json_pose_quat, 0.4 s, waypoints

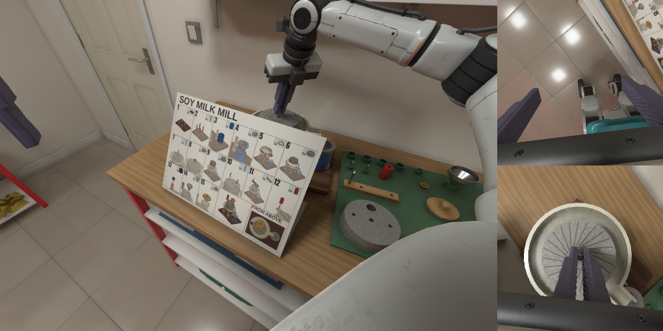R 583 -408 206, 33 -9 -94, -26 -96 0, 9. L 416 146 373, 0 0 -100, 0 -100 0, 128. Base. Head -30 43. Camera 142 -42 492, 63 -37 -68, -50 -87 0
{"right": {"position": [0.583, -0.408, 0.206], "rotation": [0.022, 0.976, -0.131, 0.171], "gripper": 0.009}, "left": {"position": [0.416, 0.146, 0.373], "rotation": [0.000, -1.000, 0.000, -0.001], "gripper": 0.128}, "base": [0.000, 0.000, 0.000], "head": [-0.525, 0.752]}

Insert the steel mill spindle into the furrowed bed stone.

{"right": {"position": [0.584, -0.408, 0.195], "gripper": 0.000}}
